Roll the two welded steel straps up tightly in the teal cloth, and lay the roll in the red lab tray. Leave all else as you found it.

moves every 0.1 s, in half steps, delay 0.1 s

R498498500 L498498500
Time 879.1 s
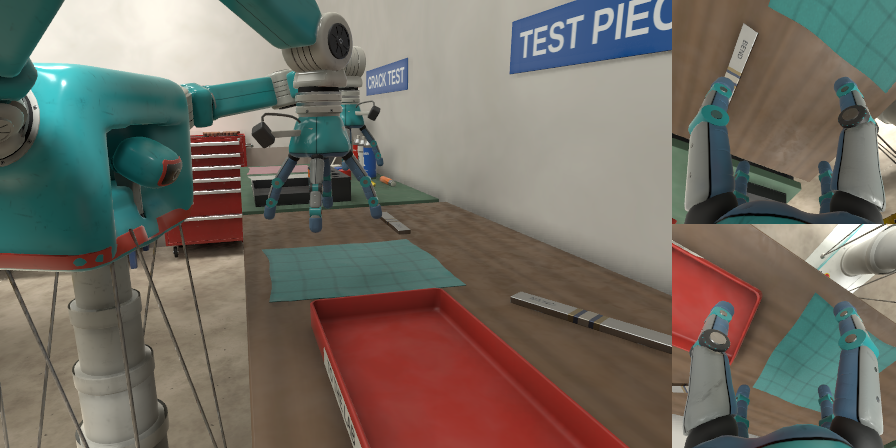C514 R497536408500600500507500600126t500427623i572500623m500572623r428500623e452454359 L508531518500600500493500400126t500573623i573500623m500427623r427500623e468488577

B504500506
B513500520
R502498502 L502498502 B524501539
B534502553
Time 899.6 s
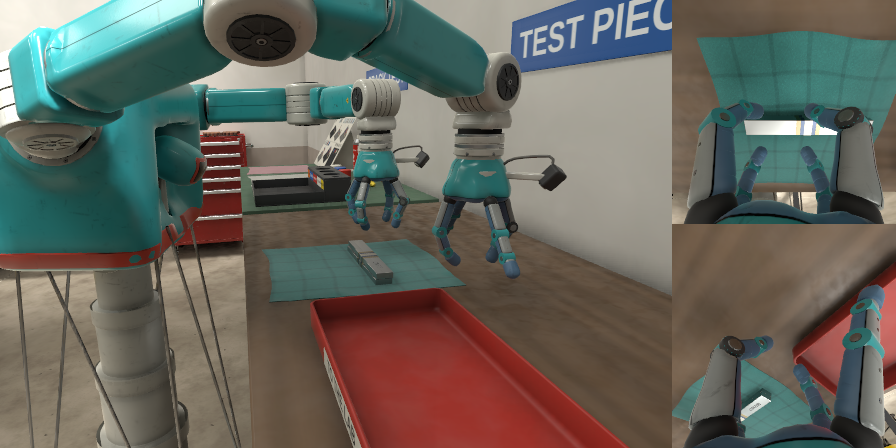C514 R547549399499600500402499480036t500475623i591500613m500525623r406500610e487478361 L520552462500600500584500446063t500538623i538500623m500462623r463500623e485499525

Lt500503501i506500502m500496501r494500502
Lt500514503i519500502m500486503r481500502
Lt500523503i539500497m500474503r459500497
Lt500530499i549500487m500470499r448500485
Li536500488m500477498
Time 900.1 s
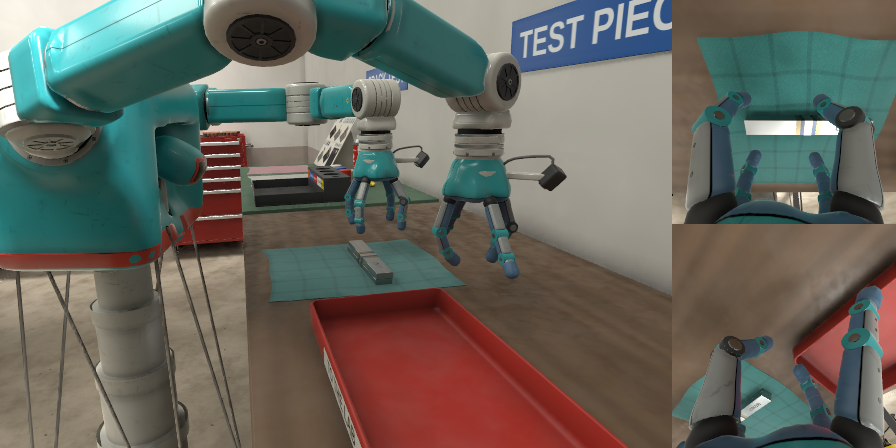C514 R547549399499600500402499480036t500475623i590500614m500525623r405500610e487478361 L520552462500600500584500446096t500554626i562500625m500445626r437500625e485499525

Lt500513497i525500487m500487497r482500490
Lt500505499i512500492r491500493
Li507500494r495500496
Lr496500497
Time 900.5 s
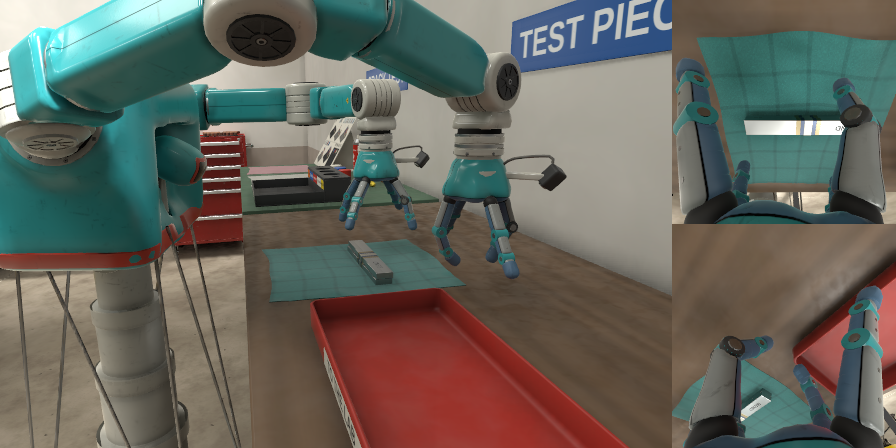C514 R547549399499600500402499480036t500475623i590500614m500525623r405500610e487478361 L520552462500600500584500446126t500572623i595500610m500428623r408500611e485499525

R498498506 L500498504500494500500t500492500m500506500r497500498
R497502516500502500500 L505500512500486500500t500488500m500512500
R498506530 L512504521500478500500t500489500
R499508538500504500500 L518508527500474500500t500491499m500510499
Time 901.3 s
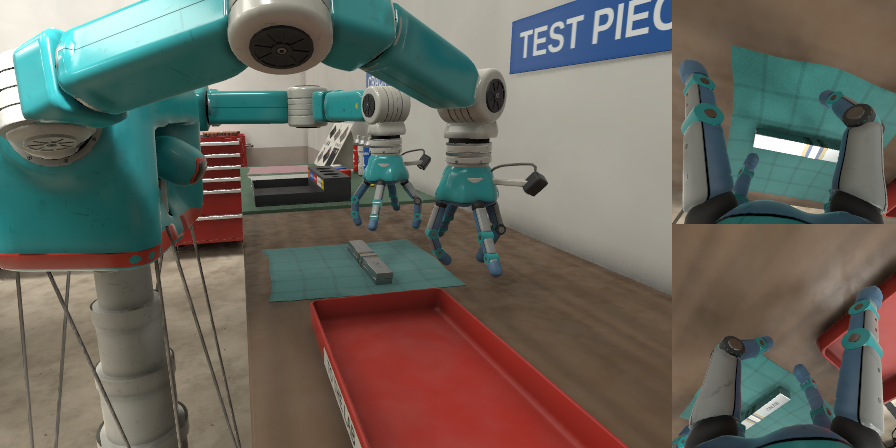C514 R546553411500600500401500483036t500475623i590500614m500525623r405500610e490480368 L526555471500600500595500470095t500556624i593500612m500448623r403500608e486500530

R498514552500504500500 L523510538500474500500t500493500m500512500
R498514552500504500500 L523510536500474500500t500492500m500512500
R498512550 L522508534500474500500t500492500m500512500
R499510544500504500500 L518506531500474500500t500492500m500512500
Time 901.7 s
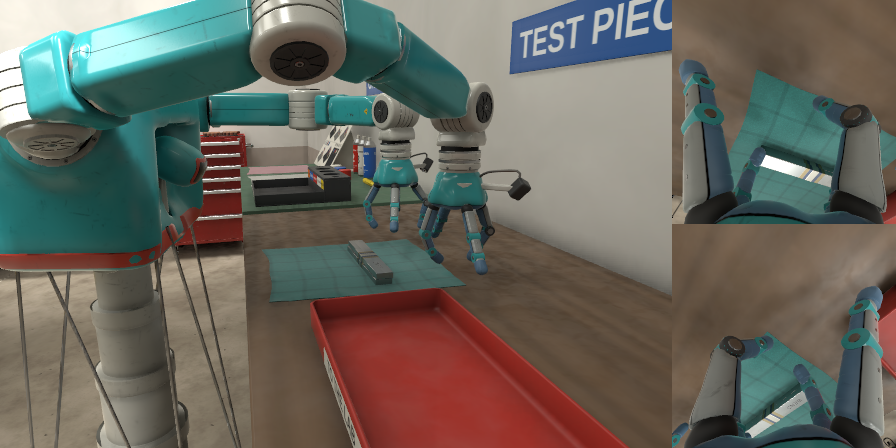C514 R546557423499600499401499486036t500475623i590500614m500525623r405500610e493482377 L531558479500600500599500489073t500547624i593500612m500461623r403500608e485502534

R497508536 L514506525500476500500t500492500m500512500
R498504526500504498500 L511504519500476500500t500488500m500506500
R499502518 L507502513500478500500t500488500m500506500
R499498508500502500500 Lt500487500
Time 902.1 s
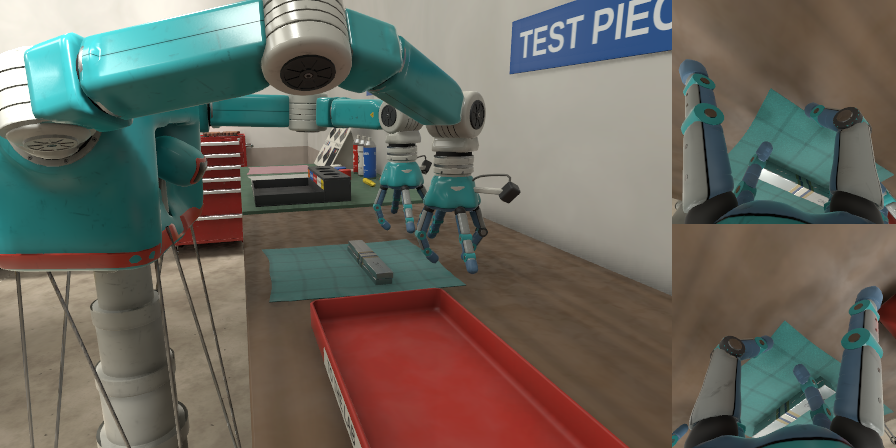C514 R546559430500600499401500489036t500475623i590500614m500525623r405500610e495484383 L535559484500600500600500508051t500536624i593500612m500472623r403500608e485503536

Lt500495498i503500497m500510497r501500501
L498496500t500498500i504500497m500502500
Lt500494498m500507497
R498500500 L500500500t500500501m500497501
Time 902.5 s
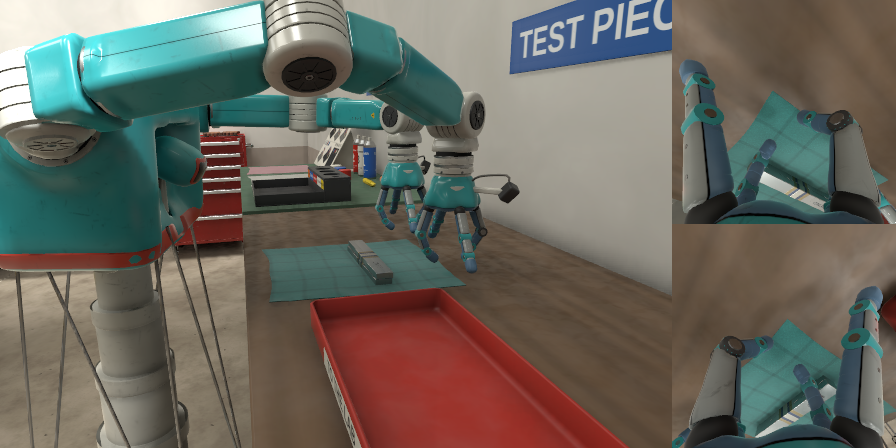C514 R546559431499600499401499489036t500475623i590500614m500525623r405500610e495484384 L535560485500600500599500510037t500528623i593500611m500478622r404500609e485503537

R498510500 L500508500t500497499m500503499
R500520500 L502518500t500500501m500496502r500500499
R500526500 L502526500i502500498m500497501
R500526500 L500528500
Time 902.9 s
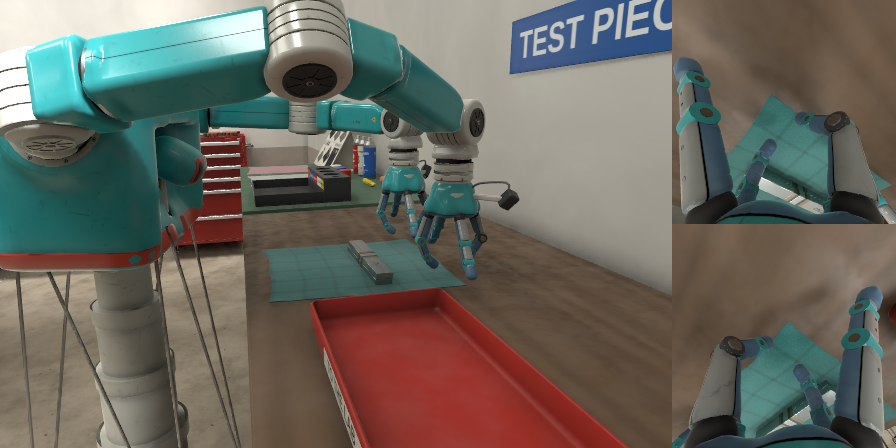C514 R547562431499600499401499489036t500475623i590500614m500525623r405500610e495486385 L536563485500600500599500510034t500525623i595500610m500478623r405500609e485504536

R498524500 L500524500
R498518500 L500518500r498500498
R498512500 L498512500r498500498
R498508500 L498508500r498500498
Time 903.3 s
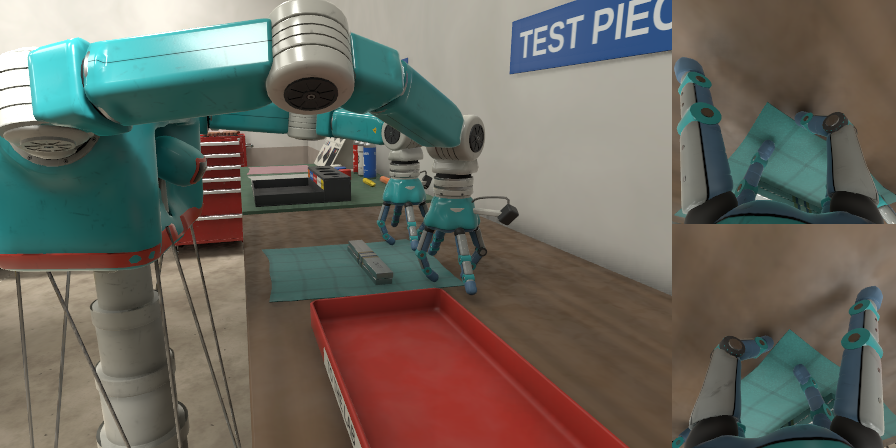C514 R547567431500600499401499489036t500476623i590500614m500525623r405500610e496489385 L536568485500600500599500510036t500525623i595500610m500476623r408500612e485507535

Lr498500498
Rm500500501 Lr498500498
Lm500499501r498500498
hold
Rt500504501i506500495m500496501 Lt500495500m500503501r494500495
R496506500 L496504500
R494504500t500505500 L494504500t500495500m500503501
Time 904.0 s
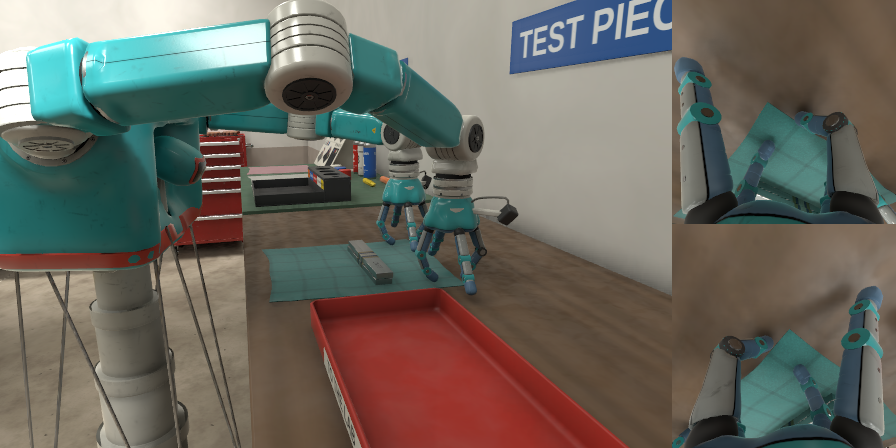C514 R547567431500600499401500489035t500476623i591500613m500525623r405500610e496490386 L536568485500600500599500510035t500525623i595500610m500476622r410500613e485507535

Rt500506499m500495500 Lt500495500m500504501
R494506498t500506499m500495500 L494504500t500495500m500504501
R494504498t500505500m500495500 L494504500t500495500
R494504498t500504500m500496500 L496504500t500495500m500504501
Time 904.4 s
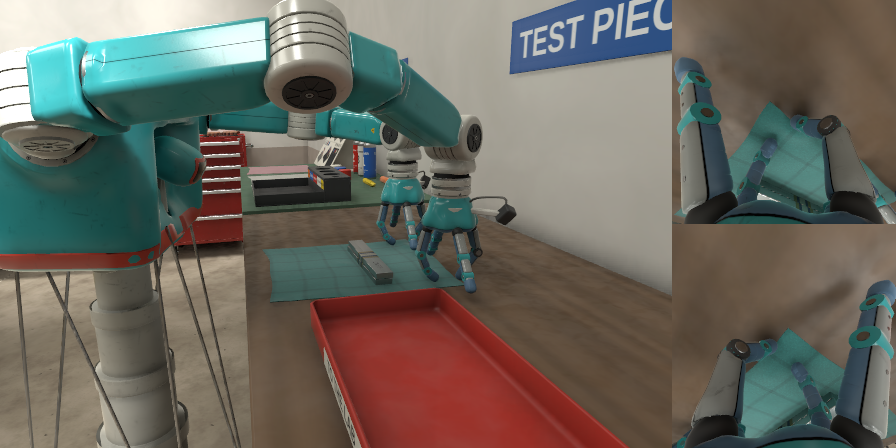C514 R546567431500600499401499489025t500482623i596500609m500520623r405500610e496489385 L535568484500600500599500510024t500518623i595500610m500481623r404500609e485507536

Rt500504500m500496500 L496504500t500495500m500504501
R494504498t500505500m500496500 L494504502t500495500m500504500
R494504498t500505500m500496500 L494504502t500495500m500505500
R494504498t500505500m500496500 L496504500t500495500m500504500
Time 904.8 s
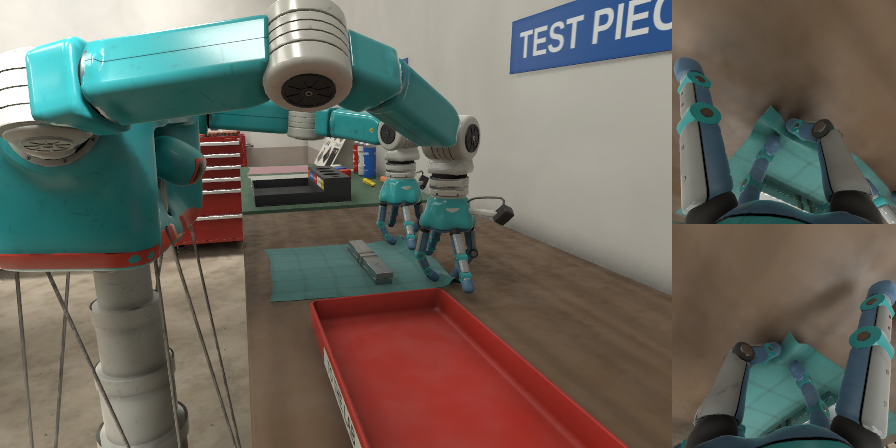C514 R545567430500600500401500489016t500487623i596500609m500516623r405500610e496489384 L534568484500600499599500510013t500512623i595500610m500486623r404500608e485507537

R494504498t500505500m500496500 L494504500t500495500m500504501
R494504498t500504500m500496500 L494504500t500495500m500504501
Rt500504500m500496500 L494504500t500495500m500504501
R496504498t500504500 Lt500494499m500505500
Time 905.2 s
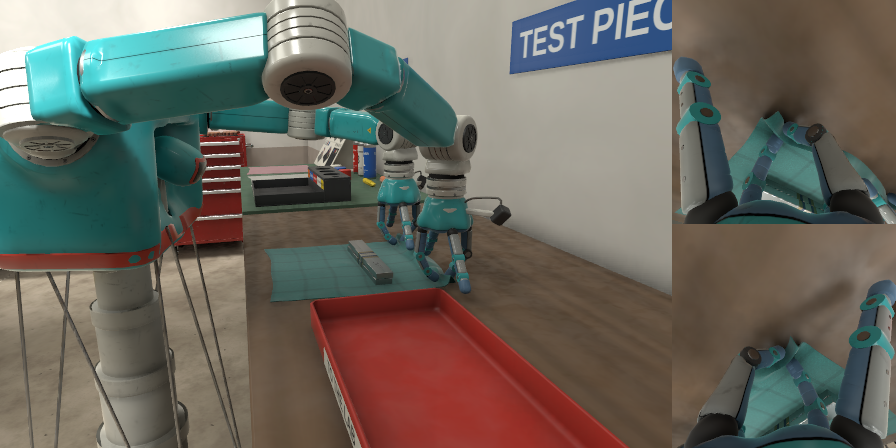C514 R544567430500600499401500489006t500493623i596500609m500512623r405500610e495488383 L533567484500600500599500510003t500507624i595500610m500490623r404500608e485507537

Rt500504500m500496500 L496506500t500493499m500506500
R496500498t500504500 L494502500t500493497i501500499m500506497
R494490498500500500500t500505500m500496500 L492492499t500482489i499500500m500523485r502500502
R490478495t500506498m500496498 L490482499t500471477i497500503m500536468r504500504
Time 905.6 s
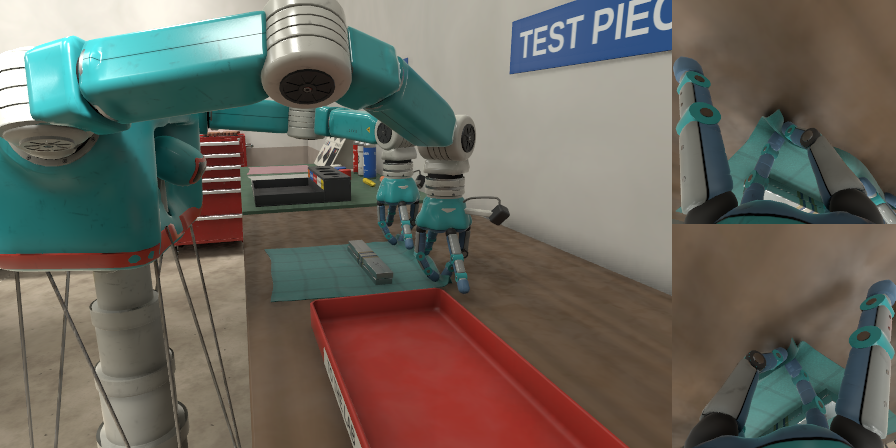C514 R543567430500600500401500489001t500496624i596500609m500510623r405500610e495488383 L533567484500600500599500510000t500506625i595500610m500492625r404500608e485507537

R488466497t500516490i499500501m500479487r501500500 L488468499t500467471i495500504m500540459r507500506
R488466499t500526479i496500503m500465471r503500502 L486470499i495500504m500540460
Rt500530473i494500505m500460462r505500504 L492482499500500500500t500467472i495500504m500537462r506500504
R498494500i494500505r505500504 L500490502i495500503r506500504
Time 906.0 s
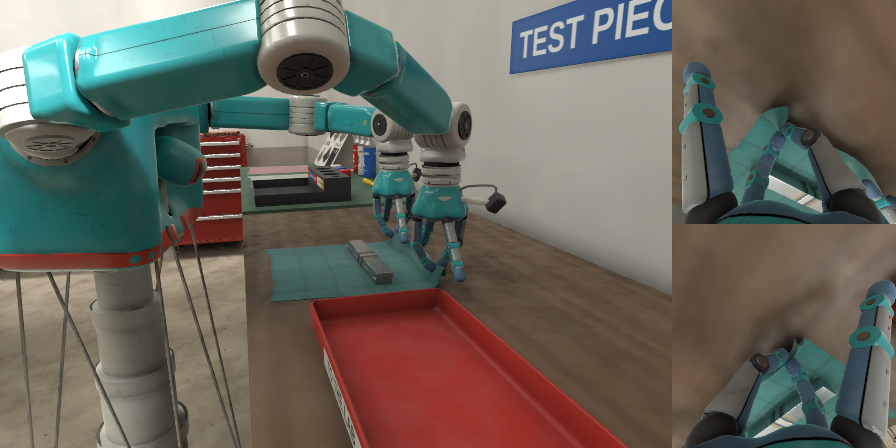C514 R541562430500600500401500489000t500498624i595500610m500510623r408500612e494484381 L530563483500600500599500510000t500505625i590500614m500495622r409500613e485504539

Ri495500504r504500503 Lm500539460
Ri495500504 Lr506500504
Ri495500503r502500501 Li495500503r506500503
Li494500503r506500503
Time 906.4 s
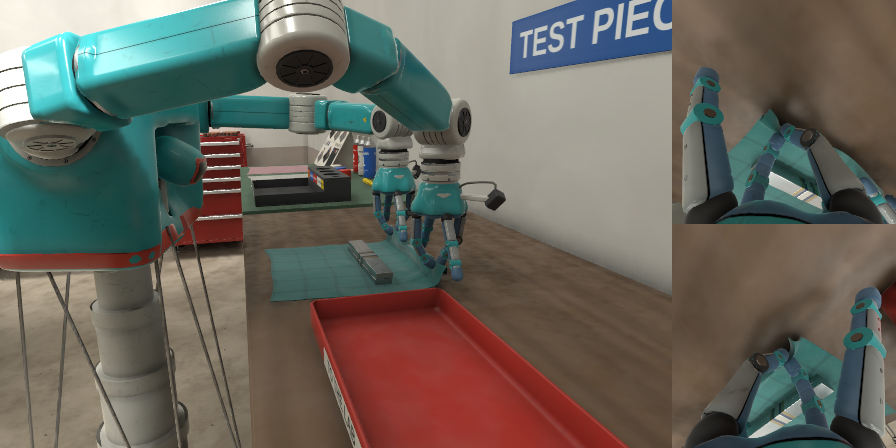C514 R541561430499600500401499489000t500498624i588500615m500509623r413500617e494483381 L530562483500600500599500510000t500504624i585500617m500494623r415500617e485504539

Ri498500502 Li494500503
Ri495500503r503500502 Li496500502r504500502
R498496500i495500503r504500503 L500498502i496500502r504500502
Ri496500502
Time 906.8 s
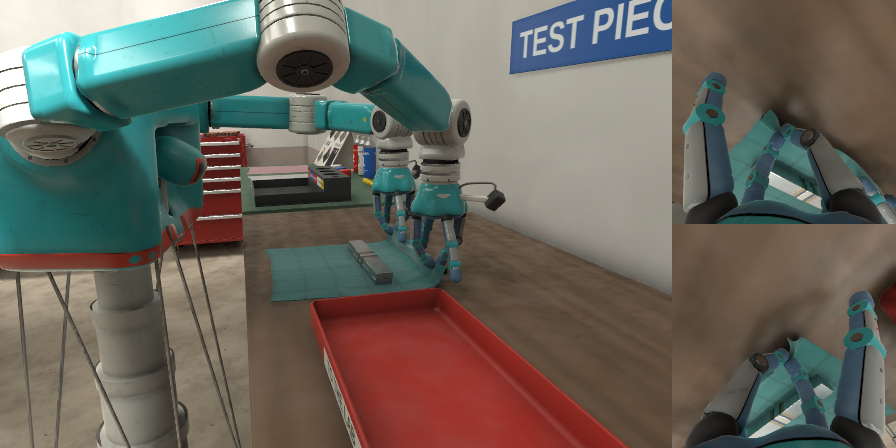C514 R541561430500600499401499489000t500498624i584500618m500509623r415500617e494483381 L530562484500600500599500510000t500504624i579500620m500494623r421500620e485504539

Ri498500501r501500501 L498498500i497500501
R498496500i498500501r498500499 L496496500
R490486497i497500501 L490486499
R482474497 L482474497
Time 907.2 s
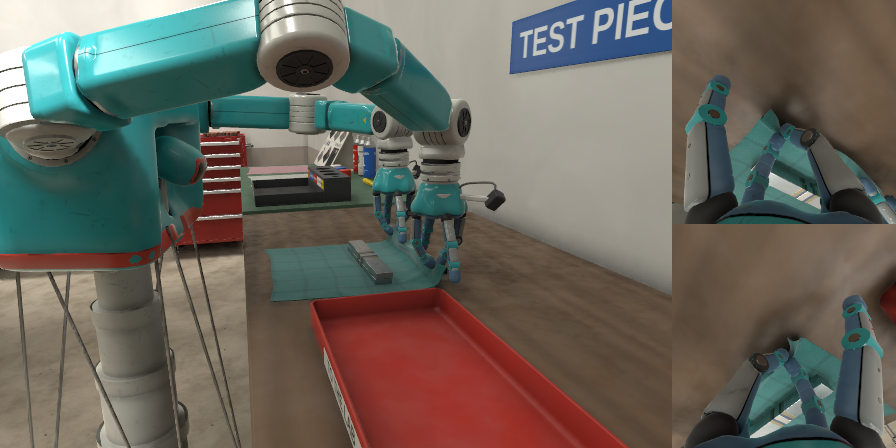C514 R541561430500600500401499489000t500498624i580500620m500509623r418500619e494483380 L531562484500600500599500510000t500504624i575500622m500494623r424500622e485504539

R472464494 L472464494
R464460493i498500501 L463458491
R457462491 L455460491
R449468490 L447466490
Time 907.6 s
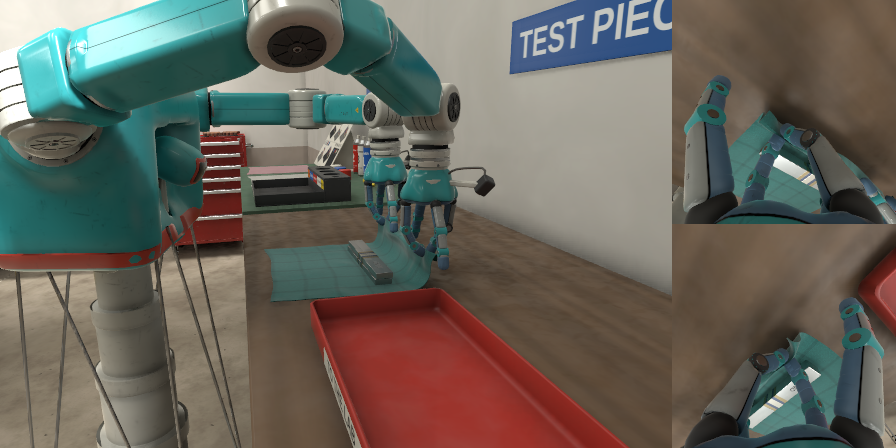C514 R536555428500600500401500489000t500498624i577500621m500509623r416500618e492478376 L525555483500600500599500510000t500504624i575500622m500494623r424500622e485500542

R445480490e480466470 L443478490
R443490488 L441490488
R441502488 L441504488
R443514488 L441516488
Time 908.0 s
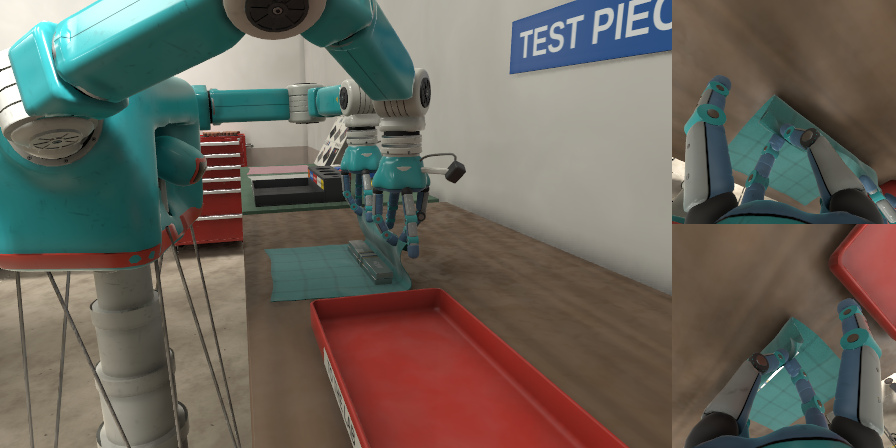C514 R525551426500600499401500489000t500498624i576500622m500509623r416500618e488471370 L514551480501600500599499510000t500504624i575500622m500494623r424500622e484498546

R447522490 L443526490
R451530490 L449532490500500502500
R458534493 L459534491
R470534494 L469534492
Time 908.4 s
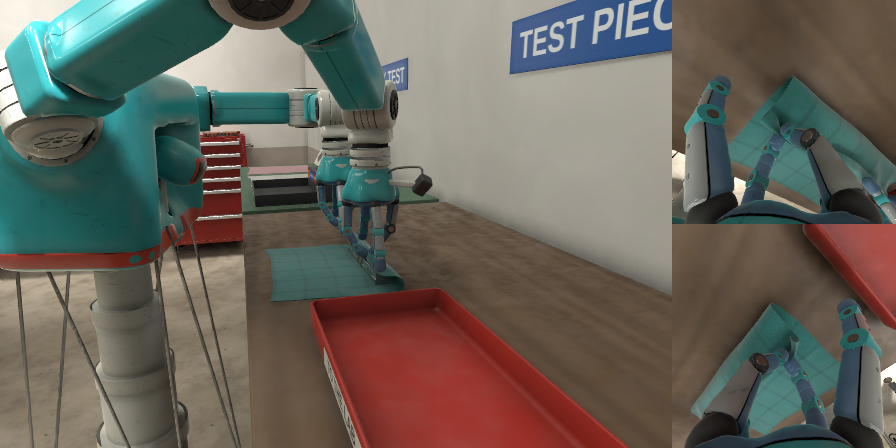C514 R513556424500600499401500489000t500498624i576500622m500509623r416500618e486470365 L502556478500600500599500511000t500504624i575500622m500494623r424500622e484501547

R480530497 L478530496
R486524497m500462464 L486524497t500469473
R492512499t500522481i504500498m500468473r497500498 L492512499t500476480i504500498m500532471r497500498
R494504500t500501494i512500493m500489491r493500495 Lt500497493i513500493m500509490r488500493
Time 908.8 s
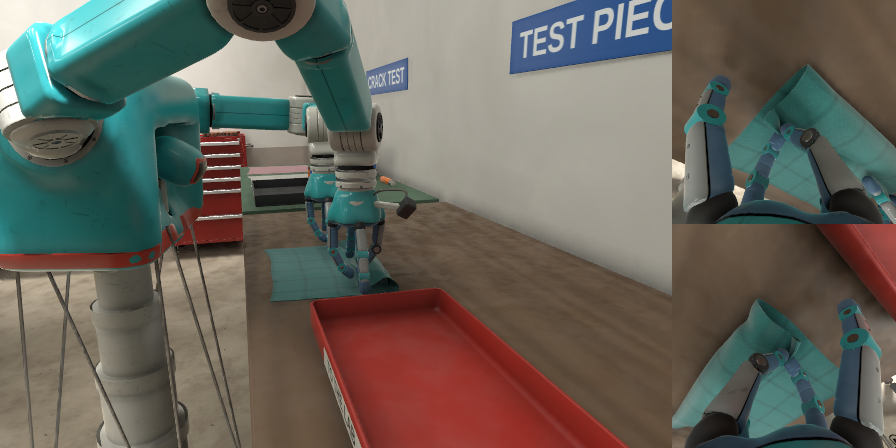C514 R509563423500600499401499489000t500498624i576500622m500509623r416500618e487472365 L497564477500600500599500511000t500504624i575500622m500494623r424500622e483505547

Rt500480501i515500491m500511500r488500491 Lt500516499i520500488m500486499r485500491
Rt500478500i515500490m500517501 Lt500519499i516500490m500481500r486500491
Rt500477501i511500492m500521502 Lt500522501i511500492m500478502r490500493
Rt500488500i508500494m500512502 Lt500512501m500487502r493500494
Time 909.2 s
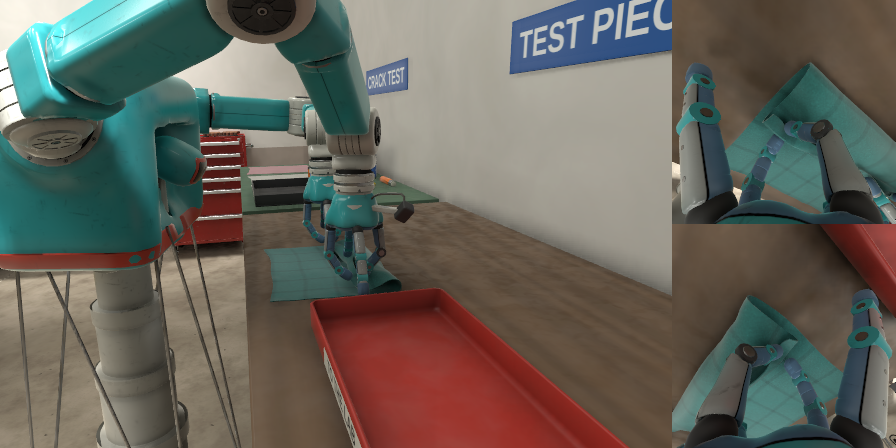C514 R508564423499600499401499489016t500484623i589500614m500514621r408500612e487473365 L497564477500600500599500510014t500515622i592500612m500487621r411500614e483506547

Rt500496500r497500497 L498498500t500504501m500495501r495500496
Rt500501500
Rt500502500m500499500 Lt500499500m500501500
R498496500t500502500r497500497 L498496500
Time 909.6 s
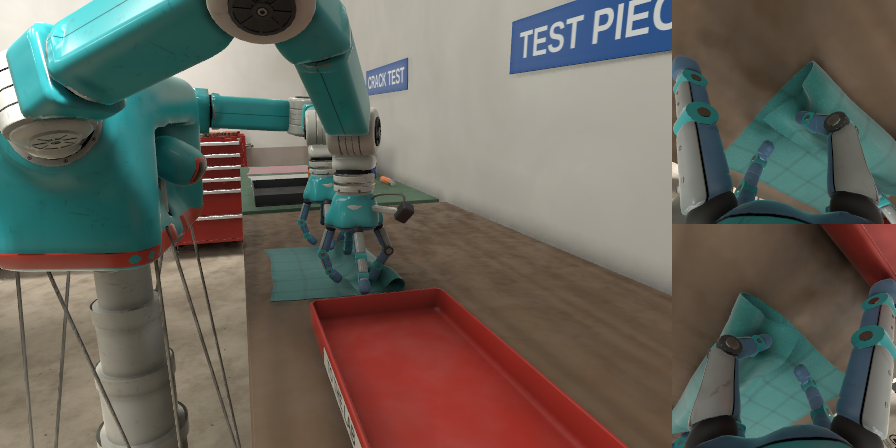C514 R508564423499600499401499489039t500473623i597500608m500526623r406500610e487473365 L497564477500600500599500510038t500525623i596500609m500474623r404500609e483506547

R496486500r498500498 L494488500
R490476497 L490478497
R476468496 L478470496
R460466493e481470485 L462466493
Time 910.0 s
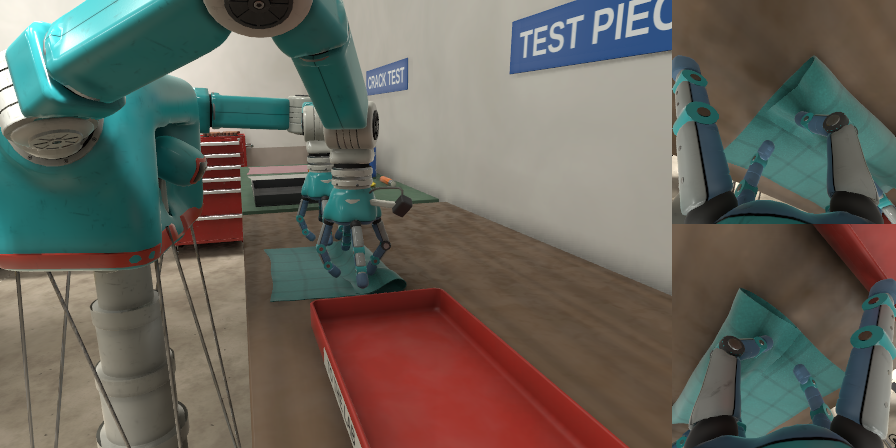C514 R507561422499600499401499489036t500475623i597500608m500525623r407500611e486471364 L495562476500600500599500510037t500525623i596500609m500475623r404500608e483505547

R441478490r498500498e479470480 L441476490
R425494486e482478479 L425494488
R421504486 L421504486
R425506488500500500500r498500498 L425506486
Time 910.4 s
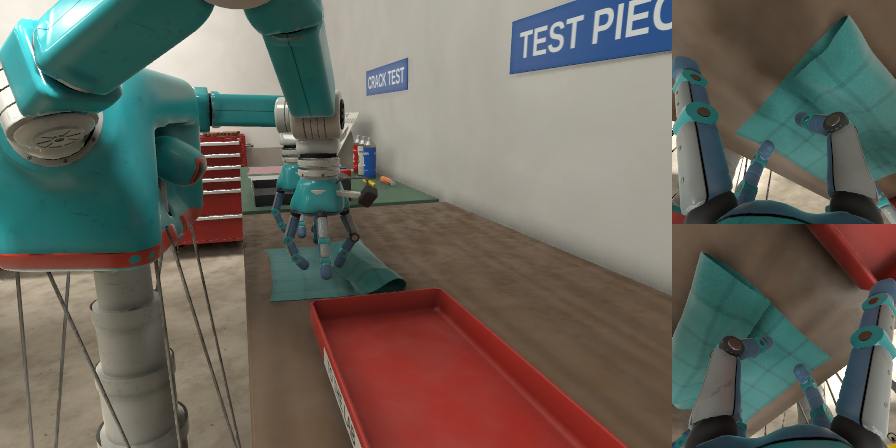C514 R494558420500600499401500489036t500475623i597500608m500525623r407500612e482466360 L482558474500600500599500510037t500525623i596500609m500475623r404500608e484503546

R438504491 L439504489
R452502492 L452504492
R470502494r496500496 L472502496
R488500497
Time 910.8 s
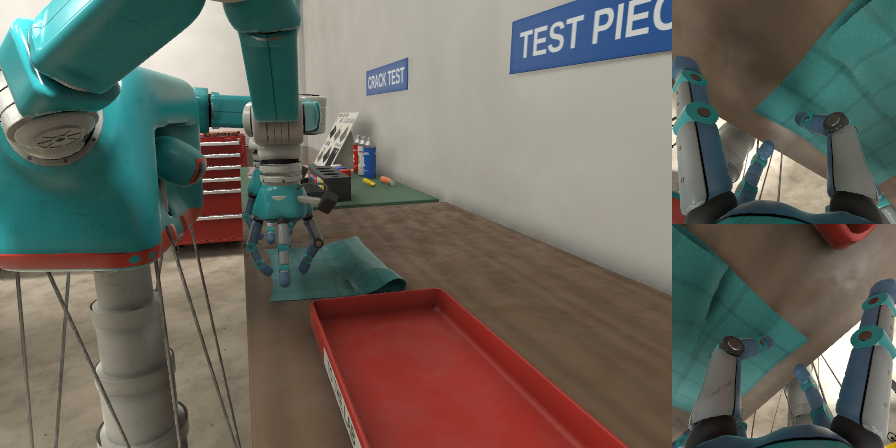C514 R482559418500600499401500489036t500475623i597500608m500525623r408500612e481465358 L470560472500600500599500510037t500525623i596500609m500475623r404500608e484504543

L498498500
hold
hold
hold
R498506502 L502506502
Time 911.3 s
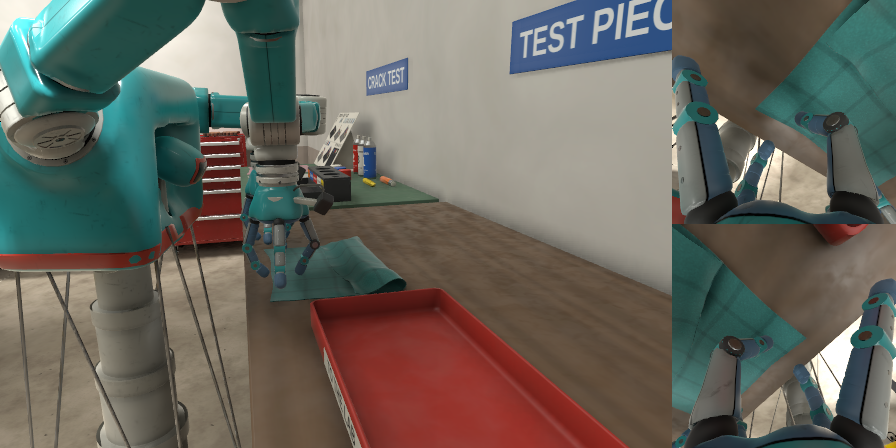C514 R481559418500600499401500489036t500475623i597500608m500525623r408500612e481465358 L470560472500600500599500510037t500525623i596500609m500475623r404500608e484504542

R496516502 L504516504
R496524502 L506524504
R496528502e513514511 L506526502
R498526502e513514513 L504524502
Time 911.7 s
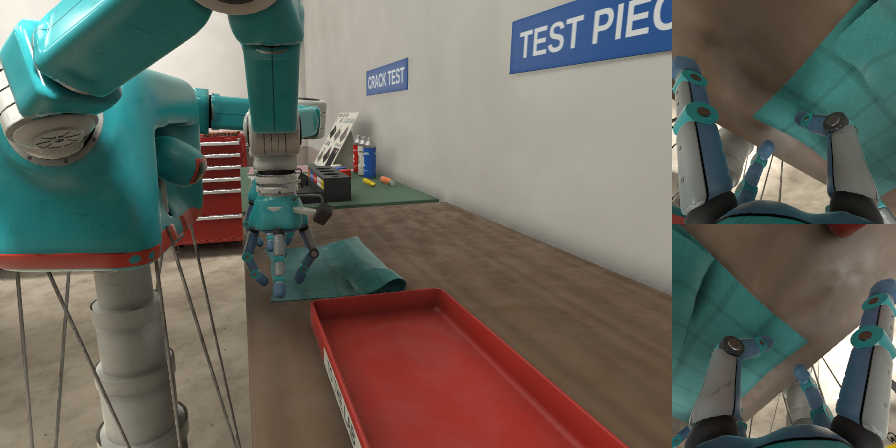C514 R481564418499600499401499489036t500475623i597500608m500525623r408500612e482467359 L471564473500600500599500511037t500525623i596500609m500475623r404500608e484507543

R498520502 L500520502
R498512500 L498514500
R498508500 L498510500
hold
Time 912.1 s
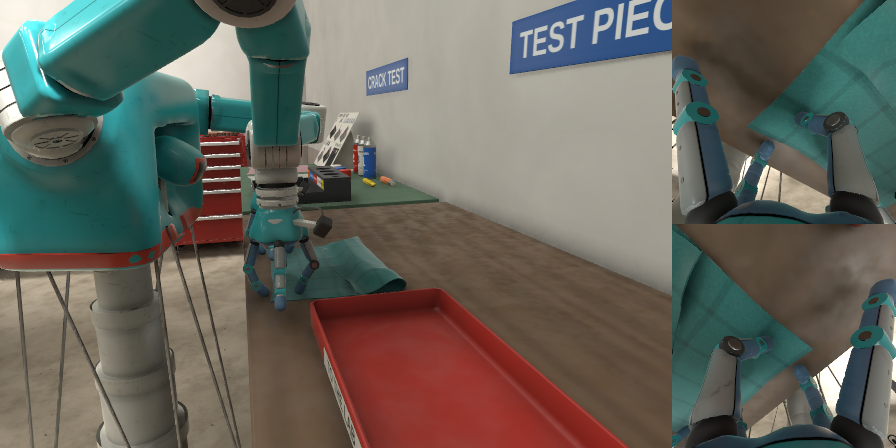C514 R481567418500600499401500489036t500476623i597500608m500525623r408500612e484470361 L472568473500600500599500510036t500525623i596500609m500475623r404500608e484509543

L498508500
Rt500500501 Lt500500501
Lm500500501
Rt500502501m500497501 Lt500497501m500503501
R500506500t500504501m500496501 L500506500t500496501m500504501
R502506500m500496500 L502506500
R504506500t500504500m500495500 L504506500t500495500m500505500
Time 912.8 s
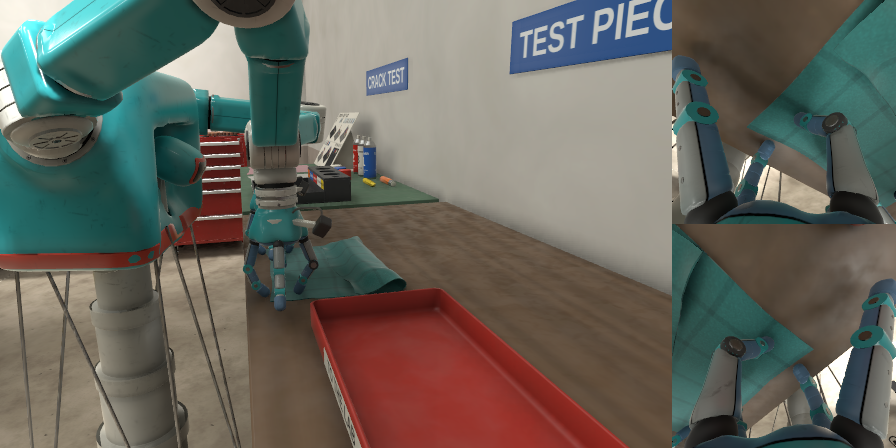C514 R481567418500600499401500489033t500477623i597500608m500524623r408500612e485470361 L472568473501600500599499510034t500523623i596500609m500476623r404500608e484509543

R504506500t500505500m500494500 L504506502t500495500m500506500
R502506500t500504500 L504506502t500495500
R502506500t500504501m500495500 L504506502t500496500m500505500
R504506498t500504501m500495500 L504506502t500496500m500505500
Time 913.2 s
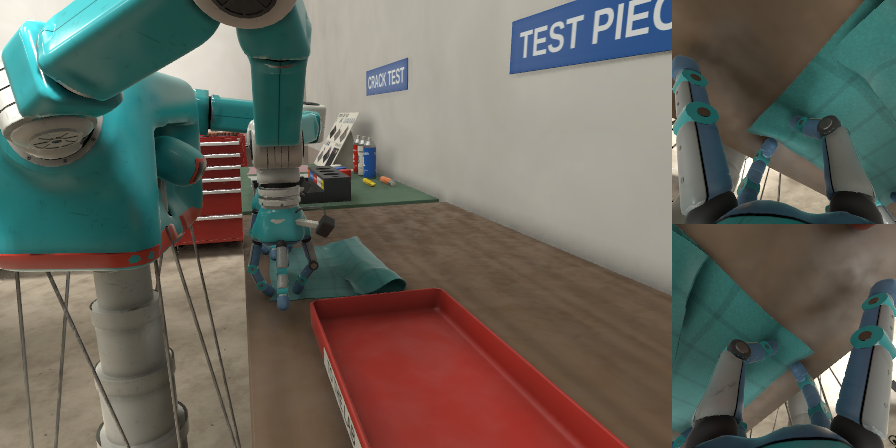C514 R482567419500600499401500489023t500483623i597500608m500520623r408500612e485470361 L472568473500600500599500510024t500517623i596500609m500480623r404500608e484509544

R504506498t500504501m500495500 L504506502t500496500m500505500
R502506500t500504500m500495500 L504506502t500496500m500505500
R502506500t500499500m500495500 L504506502t500496500m500505500
Rm500495500 Lt500496501m500505500
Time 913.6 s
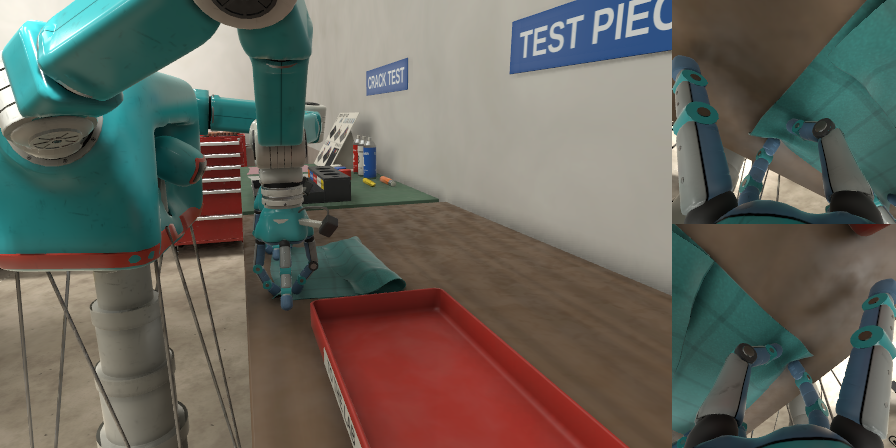C514 R483567419500600499401500489013t500489623i597500608m500515623r408500612e485470361 L473568473500600500599500510014t500513623i596500609m500485623r404500608e484509544

R502504498m500495500 L502504502m500505500
R504504498 L504504502t500500501m500505500
R506504500m500496500 Lt500503500m500505500
Rm500496501 L500506502m500505500
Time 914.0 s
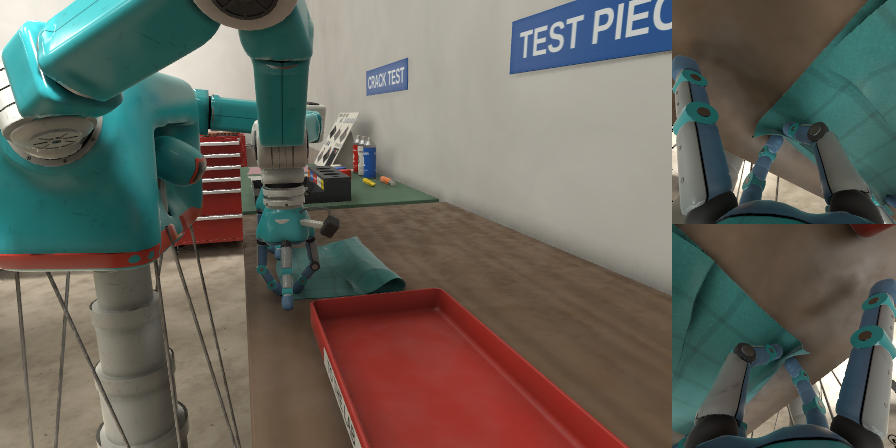C514 R483568419500600499401500489007t500489622i597500608m500510623r408500612e485470361 L474568473500600500599500510004t500508623i596500609m500490623r404500608e484509544

L502504502m500505500
R504498500m500496501 L504498502t500502501m500504500
R508492501m500495502 L508492503m500505502
R510482501m500494502 L510482503t500501501m500506502
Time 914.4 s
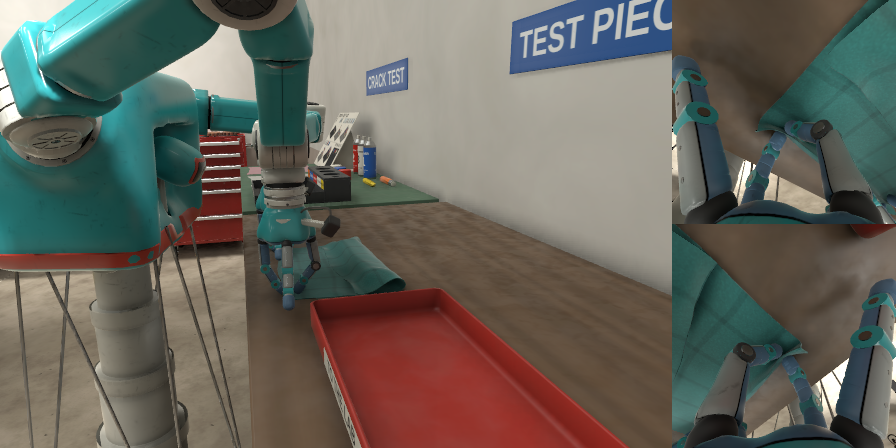C514 R484567419500600499401499489005t500488622i597500608m500506623r408500612e485470361 L474568473500600500599500510003t500511622i596500609m500495623r404500608e484509544

R508472501m500493500 L508472503m500506501
R506472500t500511494i498500501m500482486r497500498 L506472502t500488494i499500501m500518487r502500502
R506478502t500522486i496500504m500469469r499500500 L504478502t500477485i497500503m500533470r505500504
R504488502t500528479i495500504m500463455r503500502 L504488500t500470476i494500505m500540454
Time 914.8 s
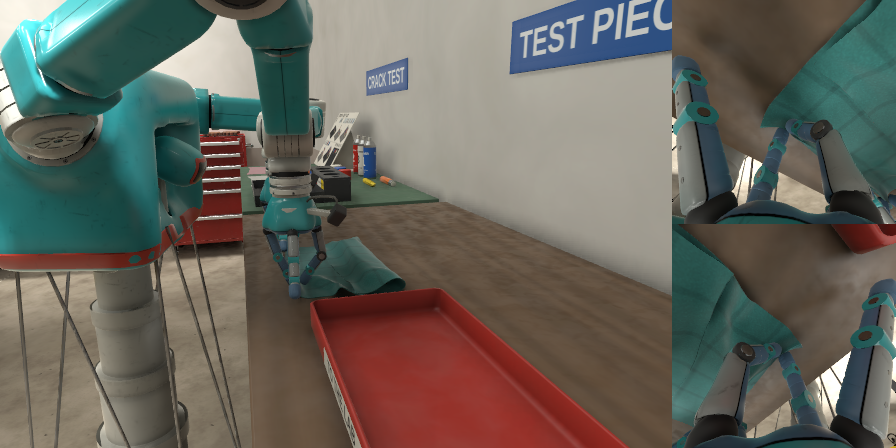C514 R486563419500600499401500489000t500487622i596500609m500501625r407500612e483468360 L476563474500600500599500510000t500512623i596500609m500499626r404500609e484506545

R500494500i495500504m500462457r506500504 Lt500472478i493500505m500541456r505500504
Rt500525481i495500504m500462458r506500504 Li494500504r505500504
Ri495500504r503500502 Li495500504r505500504
Ri494500504 Li494500504r506500504
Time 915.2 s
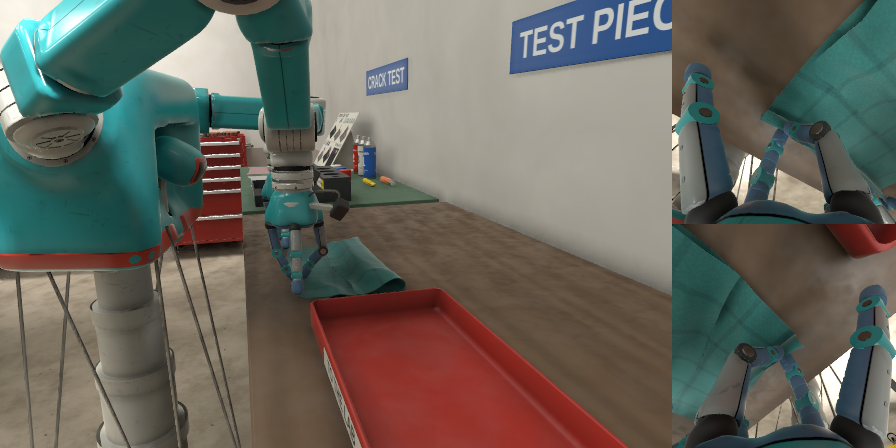C514 R486562419500600499401500489000t500490621i591500613m500503624r414500617e483467360 L477562474500600500599500510000t500509622i589500614m500498625r409500613e484505545

Ri494500504r499500499 Lr506500504
Ri494500504 Li495500503r506500504
Ri494500503 L496498500i495500503r506500503
Ri495500503r497500498 Li495500502r505500503
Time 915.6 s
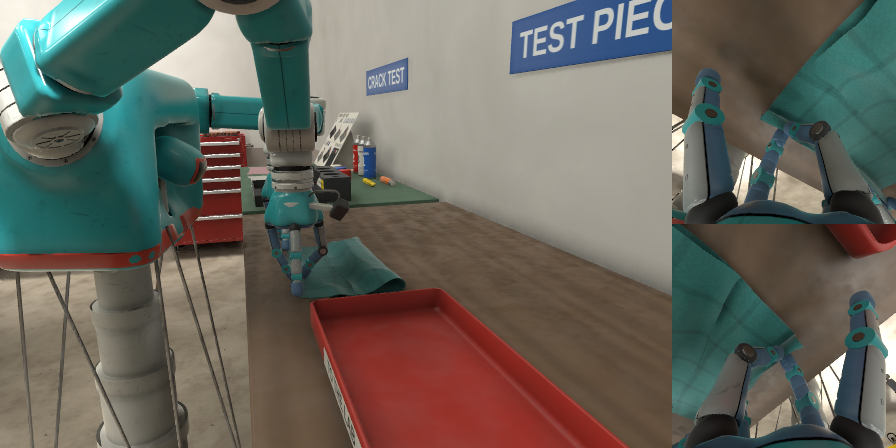C514 R486562419500600499401499489000t500490621i584500617m500503624r418500620e483467360 L477562474500600500599500510000t500509622i583500618m500498625r416500618e484505545

Li496500502
Ri496500502 Li497500501r504500502
Ri497500501 Li496500502r503500501
R502488500 L504490500
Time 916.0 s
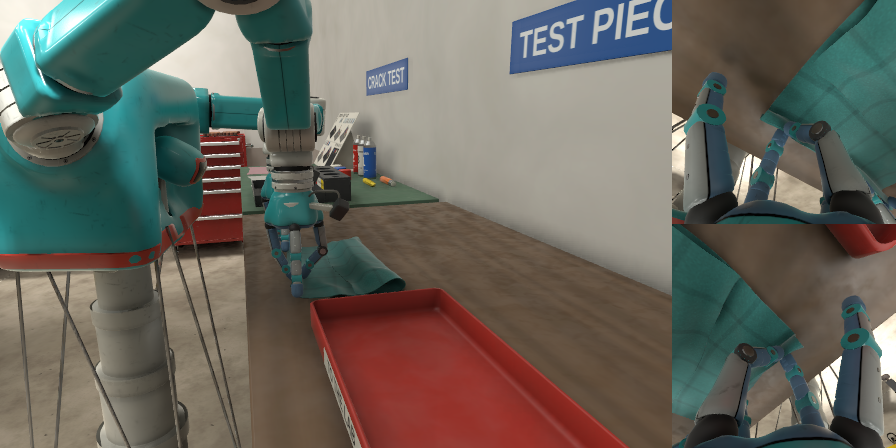C514 R486562419500600499401499489000t500490621i579500621m500503624r418500620e483467360 L477562474500600500599500510000t500509622i578500621m500498625r422500621e484505545

R512472503i498500501 L512474501r502500501
R522456504i498500501e486476497 L520460503
R528446506 L526452506
R537442509 L535448509
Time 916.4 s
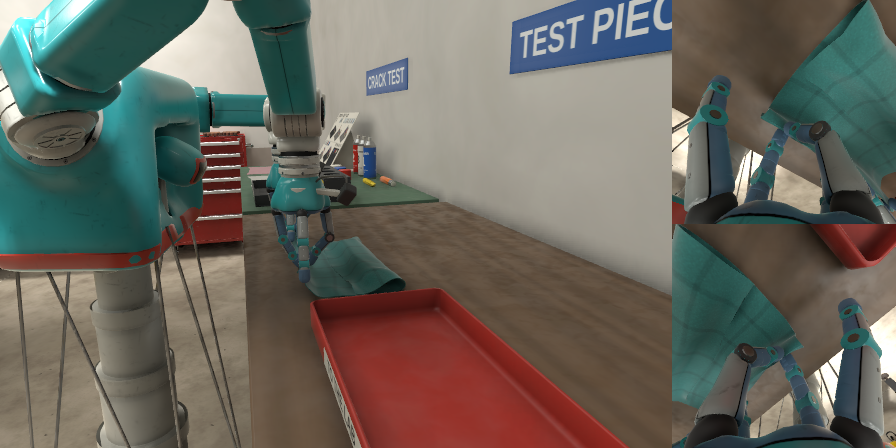C514 R490555420500600499401500489000t500490621i576500622m500503624r418500619e481464359 L480556474500600500599500510000t500509622i575500622m500498625r424500622e484502546

R551442510 L547446510
R563446513 L557452512
R569456515 L565460513
R575470516 L571474515
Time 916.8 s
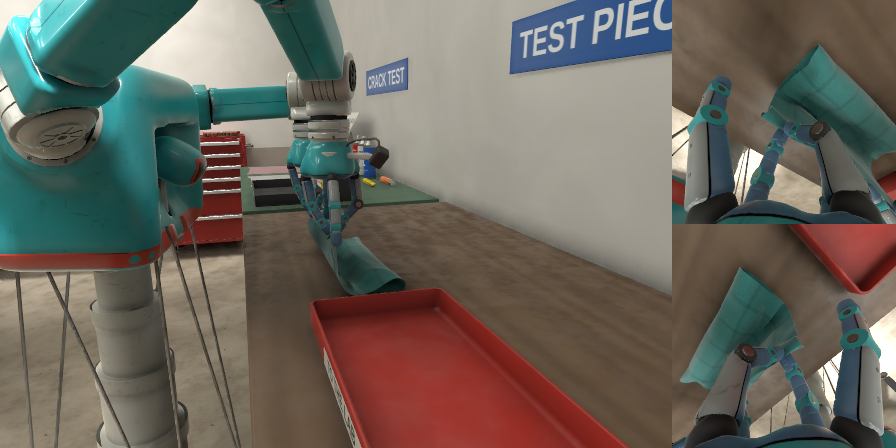C514 R502544423500600500401499489000t500490621i575500622m500503624r418500619e479461360 L491546477500600500599500510000t500509622i575500622m500498625r424500622e483496548

R579486516 L573486515
R579502516 L573500515
R577516516e529526542 L571514513
R573530515 L567528513
